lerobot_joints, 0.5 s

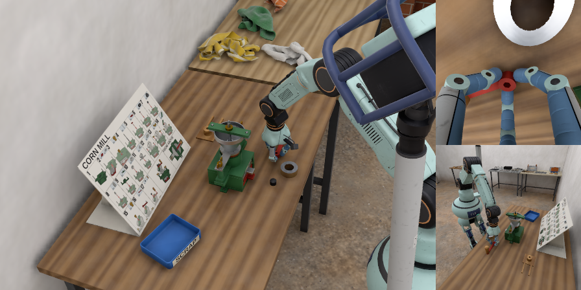R joints 7 46 88 -10 35 -54, 552 -99 815, 5 -12 -99, 58 81 -7, 22, tips 0 -19 147, 14 8 145, -19 10 147. Torso joints 274. Base. Camera -318 901 2075, 56 -48 -67, -68 -73 -6
{"j1.pos": 6.9, "j2.pos": 45.7, "j3.pos": 88.0, "j4.pos": -9.5, "j5.pos": 34.9, "j6.pos": -54.1, "grip.pos": 15, "thumb_x.pos": 0.0, "thumb_y.pos": -18.5, "thumb_z.pos": 146.6, "index_x.pos": 14.2, "index_y.pos": 8.3, "index_z.pos": 145.4, "middle_x.pos": -19.3, "middle_y.pos": 9.7, "middle_z.pos": 146.7, "t1.pos": 274.4, "forward.pos": 0.0, "left.pos": 0.0, "turn_left.pos": 0.0}

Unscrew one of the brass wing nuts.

{"j1.pos": 9.0, "j2.pos": 38.3, "j3.pos": 87.3, "j4.pos": 1.0, "j5.pos": 46.3, "j6.pos": -64.9, "grip.pos": 35, "thumb_x.pos": 0.0, "thumb_y.pos": -33.3, "thumb_z.pos": 146.4, "index_x.pos": 28.9, "index_y.pos": 17.0, "index_z.pos": 146.6, "middle_x.pos": -29.5, "middle_y.pos": 16.8, "middle_z.pos": 146.8, "t1.pos": 274.4, "forward.pos": 0.0, "left.pos": 0.0, "turn_left.pos": 0.0}
